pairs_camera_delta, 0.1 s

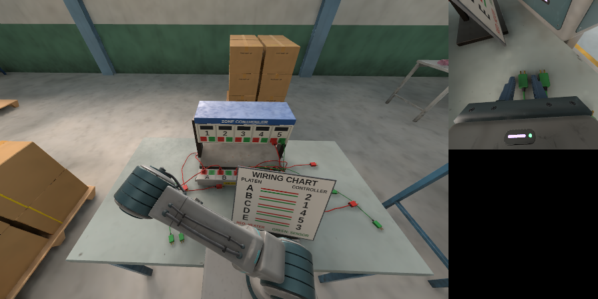R -85 349 714, 70 68 22, -41 64 -65, 34. Base. Camera 766, 0 -71 -70

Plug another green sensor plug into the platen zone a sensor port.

position x=+0 y=+0 z=+0 grip=-34 | base forward=+0 left=+0 turn_left=+0.0
